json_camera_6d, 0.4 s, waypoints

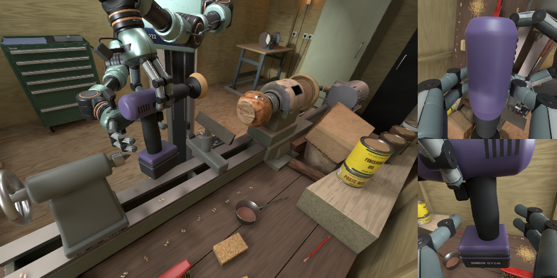R -152 -12 459, 83 38 -41, -56 47 -68, 80, tips 0 -49 146, 12 48 147, -12 47 147. L -122 -83 428, 23 90 38, -76 -8 65, 42, tips 0 32 145, 12 -27 146, -12 -27 147. Camera 1413, 8 -80 -59
{"right": {"position": [-0.152, -0.012, 0.459], "rotation": [0.065, -0.798, -0.599, -0.558, 0.469, -0.685], "gripper": 0.080, "thumb": [0.000, -0.049, 0.146], "index": [0.012, 0.048, 0.147], "middle": [-0.012, 0.047, 0.147]}, "left": {"position": [-0.122, -0.083, 0.428], "rotation": [-0.614, 0.435, -0.659, -0.755, -0.080, 0.651], "gripper": 0.042, "thumb": [0.000, 0.032, 0.145], "index": [0.012, -0.027, 0.146], "middle": [-0.012, -0.027, 0.147]}}

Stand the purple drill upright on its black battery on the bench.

{"right": {"position": [-0.184, -0.029, 0.475], "rotation": [0.050, -0.794, -0.605, -0.560, 0.479, -0.676], "gripper": 0.080, "thumb": [0.000, -0.049, 0.146], "index": [0.012, 0.048, 0.147], "middle": [-0.012, 0.048, 0.147]}, "left": {"position": [-0.105, -0.066, 0.435], "rotation": [-0.657, 0.428, -0.621, -0.721, -0.115, 0.684], "gripper": 0.027, "thumb": [0.000, 0.002, 0.134], "index": [0.012, -0.004, 0.139], "middle": [-0.012, -0.005, 0.139]}}
